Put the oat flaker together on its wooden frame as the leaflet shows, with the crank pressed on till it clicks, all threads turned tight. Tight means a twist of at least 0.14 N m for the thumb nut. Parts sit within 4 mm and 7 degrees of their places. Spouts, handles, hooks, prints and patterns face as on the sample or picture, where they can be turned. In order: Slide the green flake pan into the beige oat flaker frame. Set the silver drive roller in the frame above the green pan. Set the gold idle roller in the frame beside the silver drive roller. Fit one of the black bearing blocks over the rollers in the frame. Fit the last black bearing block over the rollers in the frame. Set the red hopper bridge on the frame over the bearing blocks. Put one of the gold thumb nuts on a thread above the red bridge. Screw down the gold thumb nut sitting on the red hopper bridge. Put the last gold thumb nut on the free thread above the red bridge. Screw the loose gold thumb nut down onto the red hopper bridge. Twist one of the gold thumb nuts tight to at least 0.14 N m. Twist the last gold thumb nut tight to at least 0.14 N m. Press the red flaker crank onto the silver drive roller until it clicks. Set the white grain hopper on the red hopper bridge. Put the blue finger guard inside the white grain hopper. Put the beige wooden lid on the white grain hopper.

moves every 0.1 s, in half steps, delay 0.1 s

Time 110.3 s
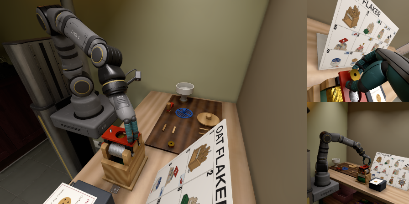C531 R485571324505600501538499408024t513517605i518555606m503553606e414502397

R501498502502536499500t500506500
R501498502501570502500t500506500
R500498500501602502500t501512497i499489497m501492497
R502500499500618500500t504524491i499480494m501487496e646526564
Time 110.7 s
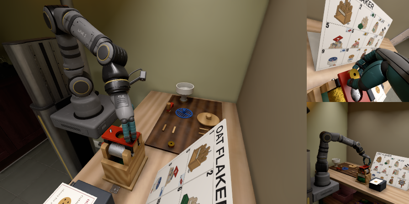C531 R485570325505600501514500401020t511522605i518555605m503554606e418502399

R502500499498616501500t506534483i499475489m501484493
R503500500498602501500t508534484i498477490
R501502502500568500500t510535483i498477489m501485493
Rt512534484m500484493
